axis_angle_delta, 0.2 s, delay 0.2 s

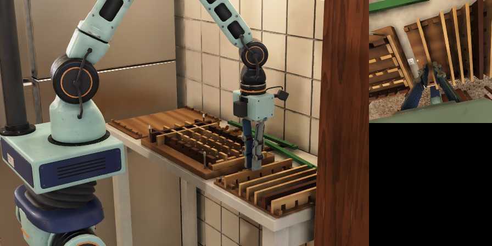R 424 -180 51, 1 0 -100, 1 -100 0, 16. Base. Camera -465 -1295 590, 50 81 -29, 85 -53 -3

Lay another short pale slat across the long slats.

position: 0.0 -0.1 -1.5
